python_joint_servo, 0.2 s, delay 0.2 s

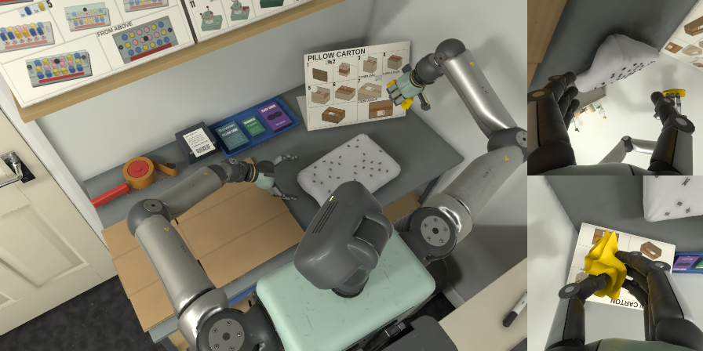R joints 106 81 -88 86 -84 -10 3, 551 -622 264, 42 -16 -90, 4 99 -16, 11, tips 0 -12 143, 23 9 145, 0 16 146, -23 10 145. L joints 87 12 -119 78 -3 34 -55, 517 -194 111, -24 -85 -47, 68 -49 54, 110, tips 0 65 145, 23 -63 146, 0 -63 147, -23 -63 146. Torso joints 741. Camera -99 259 1258, 49 -27 -83, -48 -88 1
right.servo_j([1.850, 1.422, -1.534, 1.503, -1.461, -0.177, 0.049])
right.gripper.move(0.011)
right.move_thumb(0.000, -0.012, 0.143)
right.move_index(0.023, 0.009, 0.145)
right.move_middle(0.000, 0.016, 0.146)
right.move_ring(-0.023, 0.010, 0.145)
left.servo_j([1.516, 0.201, -2.077, 1.359, -0.046, 0.597, -0.962])
left.gripper.move(0.110)
left.move_thumb(0.000, 0.065, 0.145)
left.move_index(0.023, -0.063, 0.146)
left.move_middle(0.000, -0.063, 0.147)
left.move_ring(-0.023, -0.063, 0.146)
torso.move(0.741)

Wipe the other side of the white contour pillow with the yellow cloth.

right.servo_j([1.755, 1.339, -1.565, 1.427, -1.465, -0.069, 0.032])
right.gripper.move(0.000)
right.move_thumb(0.000, 0.007, 0.133)
right.move_index(0.023, 0.001, 0.141)
right.move_middle(0.000, 0.003, 0.142)
right.move_ring(-0.023, 0.001, 0.141)
left.servo_j([1.526, 0.247, -2.035, 1.507, -0.128, 0.410, -0.796])
left.move_thumb(0.000, 0.064, 0.145)
left.move_middle(0.000, -0.063, 0.146)
left.move_ring(-0.023, -0.063, 0.147)
